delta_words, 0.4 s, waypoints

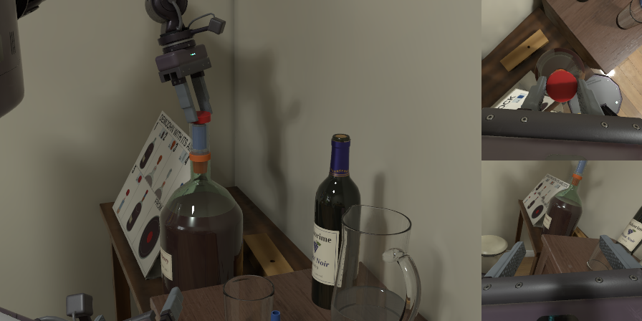R -144 490 793, 10 7 99, 91 -41 -7, 110. L -79 306 1189, 27 95 -13, -44 0 -90, 44. Base. Camera 697, 0 32 95, 100 0 0

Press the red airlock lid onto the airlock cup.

R right 0 tipaway 0 L right 1 down 14 tipaway 0 close 10 B500500500
